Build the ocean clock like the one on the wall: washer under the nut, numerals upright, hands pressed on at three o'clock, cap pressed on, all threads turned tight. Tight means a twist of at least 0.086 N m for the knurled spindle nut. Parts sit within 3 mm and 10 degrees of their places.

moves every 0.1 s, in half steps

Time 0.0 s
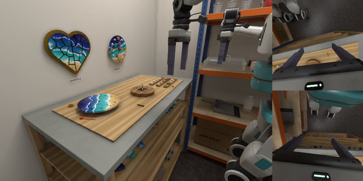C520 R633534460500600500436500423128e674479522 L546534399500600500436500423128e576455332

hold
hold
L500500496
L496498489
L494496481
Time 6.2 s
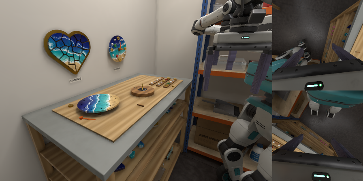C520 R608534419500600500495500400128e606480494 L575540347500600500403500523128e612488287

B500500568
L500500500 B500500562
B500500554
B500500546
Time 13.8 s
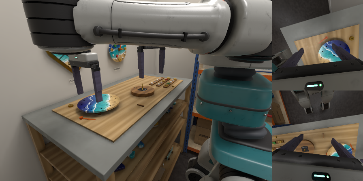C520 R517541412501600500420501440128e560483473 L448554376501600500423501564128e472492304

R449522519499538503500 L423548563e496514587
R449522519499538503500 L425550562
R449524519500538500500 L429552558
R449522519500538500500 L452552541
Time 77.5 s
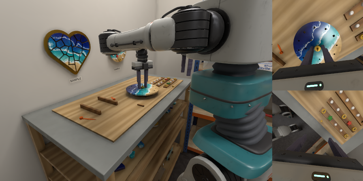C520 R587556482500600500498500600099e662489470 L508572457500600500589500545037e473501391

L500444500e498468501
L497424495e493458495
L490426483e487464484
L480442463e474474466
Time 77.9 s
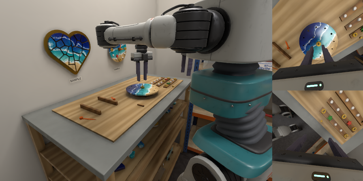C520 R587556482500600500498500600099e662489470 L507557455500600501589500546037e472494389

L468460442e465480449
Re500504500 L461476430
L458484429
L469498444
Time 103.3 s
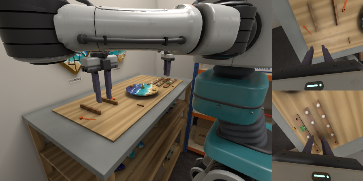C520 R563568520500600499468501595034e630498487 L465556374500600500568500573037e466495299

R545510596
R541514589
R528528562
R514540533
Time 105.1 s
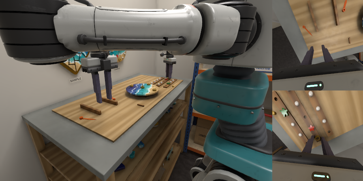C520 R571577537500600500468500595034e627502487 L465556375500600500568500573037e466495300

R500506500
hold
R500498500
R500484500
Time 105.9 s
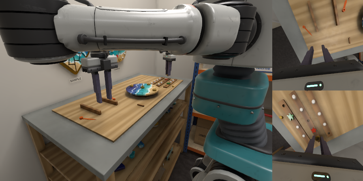C520 R567569532500600501468500595023e628499488 L465556375500600500568500573037e466495300

R441478418
R435488412498498501500
R434490411
R434490411
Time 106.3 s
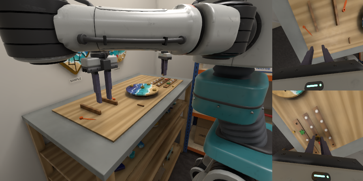C520 R554565514500600500467500594023e624497488 L465556375500600500568500573037e466495300

R432490412
R432490412
R434490411
R434488411
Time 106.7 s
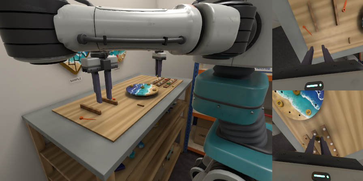C520 R539563495500600500467500595023e614496487 L465556375500600500568500573037e466495300

R434488411e434490489
R434490411e432486485
R435490412500498500500e430492482 L500500500e501492502
R435490412e427496476 Le501492497
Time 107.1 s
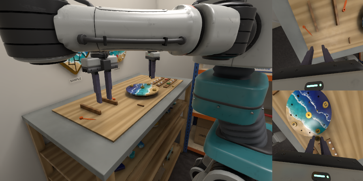C520 R525560476500600501467500594023e599494484 L465557375500600500568500573037e466494300

R435490412
R434490411
R434488411
R434488411
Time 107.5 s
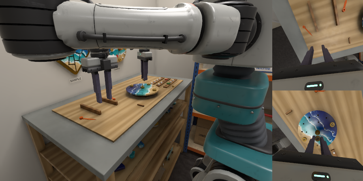C520 R512558459501600501467500594023e582493477 L465556375500600500568500573037e466494300

R436494414
R442518425
R453544439
R473558464498498501500
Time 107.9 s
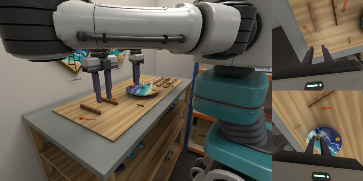C520 R499560442501600500467500594023e568495466 L465556375500600500568500573037e466494300

R491556489
R501536502
R501512502
hold
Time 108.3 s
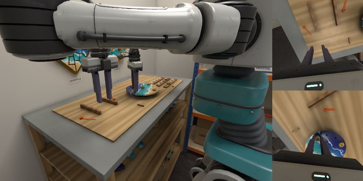C520 R496570439500600500466500594023e567499465 L465556375500600500568500573037e466494300

R500500500
hold
hold
R500500500500502500500
R501502502
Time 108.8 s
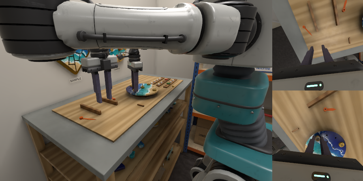C520 R496570439500600500466500594023e567499465 L465556375500600500568500573037e466494300

R501508502500502500500
R500512500
hold
hold
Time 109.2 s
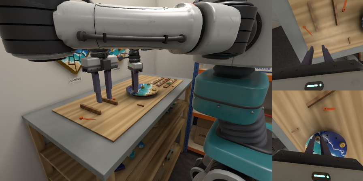C520 R496571439500600500467500594023e567500465 L465556375500600500568500573037e466494300

hold
hold
R500504500
R500508500500500500511
R501508502
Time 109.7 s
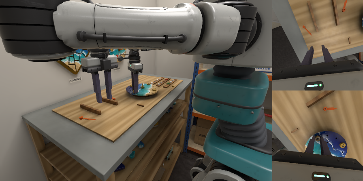C520 R496572439500600500467500594023e567500465 L465556375500600500568500573037e466494300

hold
hold
R499498498
R499486498
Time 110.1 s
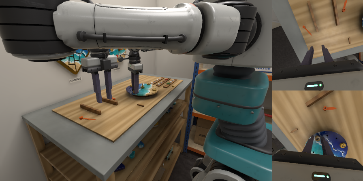C520 R497573439500600500467500594034e567501465 L465556375500600500568500573037e466494300

R501468502
R507444508
R515428519500500500505
R535448547
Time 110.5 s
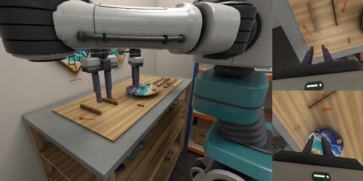C520 R498562441500600500467500594034e569495467 L465556375500600500568500573037e466494300

R554482573
R564504586
R567510587
R566512585
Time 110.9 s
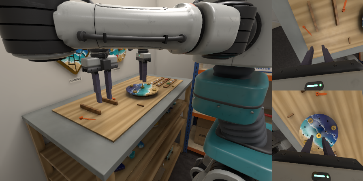C520 R511560458500600500467500594039e584495478 L465556375500600500568500573037e466494300

R564512586
R564512586502498499500
R564512586
R566512585
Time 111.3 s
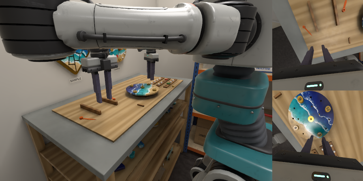C520 R525563476500600500466500594039e600496485 L465556375500600500568500573037e466494300

R564512586
R564512586
R564512586e560496510
R564512586
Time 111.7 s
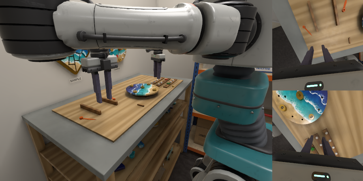C520 R540566495500600500466500594039e615497488 L465556375500600500568500573037e466494299

R564510586
R564510586
R564512586500498500500
R564514586
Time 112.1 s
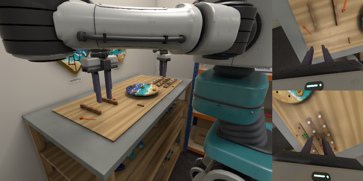C520 R554568513500600500466500594039e625498488 L465556375500600500568500573037e466494300

R561520581
R542532555
R521542529
R509530511
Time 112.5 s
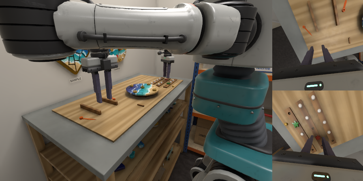C520 R564574526500600499465501594039e628500487 L465556375500600500568500573037e466494300

hold
hold
R499500498
hold
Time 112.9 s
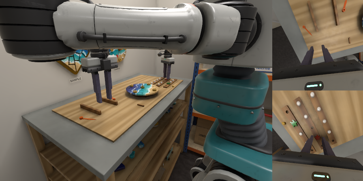C520 R564576526500600500465500594039e628501487 L465556375500600500568500573037e466494300

hold
R499512498
R501522497500500500461
R502518499
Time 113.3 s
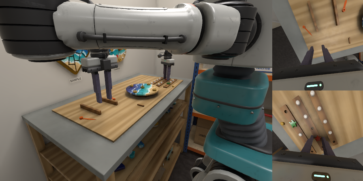C520 R564579526500600500465500594039e628502487 L465556375500600500568500573037e466494300

hold
hold
hold
hold
R500496500
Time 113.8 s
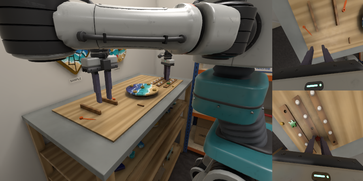C520 R564579526500600500465500594025e628502487 L465556375500600500568500573037e466494300

R500482500
R498466497
R489450481
R479448462
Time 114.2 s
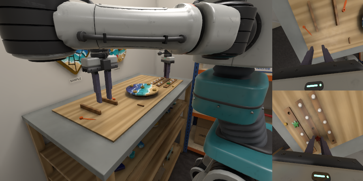C520 R563572524500600500465500594025e629500487 L465556375500600500568500573037e466494300

R463464438
R455484420e485488502 Le500502500
R451494413
R450496411
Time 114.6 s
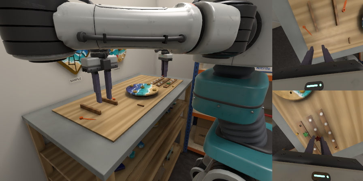C520 R555567511500600501465499594025e626497488 L465556375500600500568500573037e466494300

R450498411
R450496411
R450496411
R450496411
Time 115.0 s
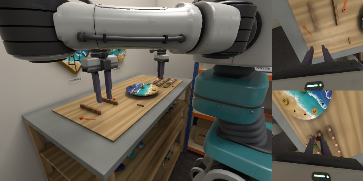C520 R543566489500600500465500594025e618497488 L465556375500600500568500573037e466494300

R450496414
R450494414e441494492
R450494411e439492488
R451494413e434496484
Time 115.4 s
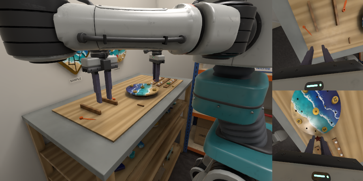C520 R532565470500600500465500594025e605497486 L465556375500600500568500573037e466495300

R451496413e432498481
R451496413
R451498413
R454504418
